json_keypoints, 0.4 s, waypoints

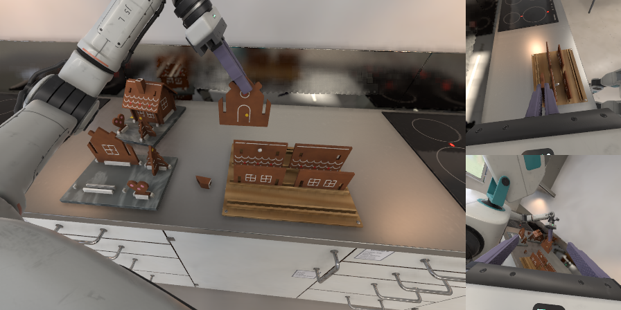R 234 -239 414, 36 93 -7, 88 -32 35, 128. L 563 199 247, 20 -54 -82, -94 -35 0, 7. Base. Head 25 44. Camera 144 35 454, 64 31 -70, 43 -90 0
{"right": {"points": [190.1, -350.0, 421.9, 168.6, -215.0, 387.5, 298.9, -262.1, 439.5]}, "left": {"points": [538.3, 263.6, 345.6, 550.1, 194.4, 247.4, 575.3, 203.8, 247.5]}, "base": [0.0, 0.0, 0.000], "head": [0.443, 0.777]}

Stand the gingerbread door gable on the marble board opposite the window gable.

{"right": {"points": [189.9, -349.8, 422.0, 168.5, -214.8, 387.5, 298.7, -262.0, 439.6]}, "left": {"points": [446.2, 379.4, 350.5, 457.6, 310.0, 252.3, 483.8, 319.8, 252.3]}, "base": [-0.2, 0.0, 0.000], "head": [0.442, 0.775]}
